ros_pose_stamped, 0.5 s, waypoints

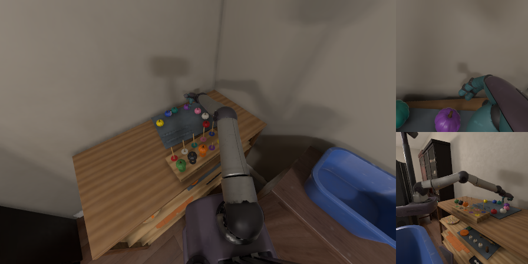R 889 95 86, 26 36 -89, 96 -5 26, 72, tips 15 3 125, 24 91 126, 7 90 125, -10 40 66, -21 39 59. Base. Head -8 50. Camera 20 143 759, 63 -9 -77, -14 -99 0
pose: {position: {x: 0.8893, y: 0.0953, z: 0.0857}, orientation: {x: -0.687, y: -0.689, z: -0.227, w: 0.037}}
gripper: {position: 0.0722}
thumb: {thumb_x: 0.0149, thumb_y: 0.0034, thumb_z: 0.1246}
index: {index_x: 0.0241, index_y: 0.0906, index_z: 0.1255}
middle: {middle_x: 0.0065, middle_y: 0.0904, middle_z: 0.1254}
ring: {ring_x: -0.0097, ring_y: 0.0399, ring_z: 0.0662}
little: {little_x: -0.0215, little_y: 0.0391, little_z: 0.0593}
base: {forward: 0.0000, left: 0.0000, turn_left: 0.000}
head: {pan: -0.142, tilt: 0.876}

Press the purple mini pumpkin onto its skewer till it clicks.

pose: {position: {x: 0.9011, y: 0.1050, z: 0.0466}, orientation: {x: -0.688, y: -0.689, z: -0.225, w: 0.040}}
thumb: {thumb_x: 0.0149, thumb_y: 0.0036, thumb_z: 0.1246}
index: {index_x: 0.0240, index_y: 0.0903, index_z: 0.1255}
middle: {middle_x: 0.0065, middle_y: 0.0899, middle_z: 0.1254}
ring: {ring_x: -0.0098, ring_y: 0.0399, ring_z: 0.0656}
little: {little_x: -0.0209, little_y: 0.0389, little_z: 0.0584}
